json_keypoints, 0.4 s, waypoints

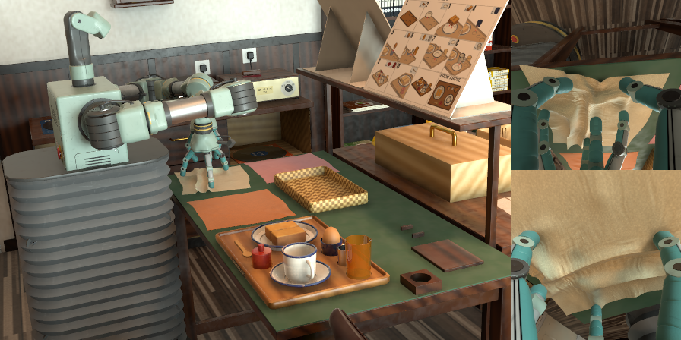R 384 84 22, 2 11 -99, -92 -38 -6, 142, tips 0 -82 147, 71 42 146, -71 41 147. L 418 183 50, -2 -13 -99, 92 39 -7, 66, tips 0 41 147, 35 -20 146, -35 -21 146. Base. Camera -201 -2000 702, 32 90 -30, 93 -36 -6
{"right": {"points": [381.8, 70.8, 141.0, 459.0, 115.0, 26.8, 309.7, 52.6, 16.8], "thumb": [0.0, -81.8, 146.7], "index": [71.0, 41.9, 146.3], "middle": [-70.8, 41.1, 146.5]}, "left": {"points": [420.1, 198.6, 168.6, 457.2, 199.5, 46.8, 378.6, 166.1, 52.6], "thumb": [0.0, 40.8, 146.5], "index": [35.1, -20.2, 146.3], "middle": [-35.5, -20.5, 146.5]}, "base": [0.0, 0.0, 0.000]}

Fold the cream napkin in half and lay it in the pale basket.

{"right": {"points": [373.8, 68.8, 138.7, 451.1, 115.0, 25.3, 301.2, 54.6, 14.2], "thumb": [0.0, -81.9, 146.7], "index": [65.5, 44.6, 147.6], "middle": [-72.7, 41.7, 145.3]}, "left": {"points": [418.8, 197.9, 169.1, 456.6, 200.0, 47.4, 377.6, 166.4, 52.7], "thumb": [0.0, 40.5, 146.2], "index": [35.3, -20.6, 146.3], "middle": [-35.8, -20.6, 146.5]}, "base": [0.1, -0.1, 0.000]}
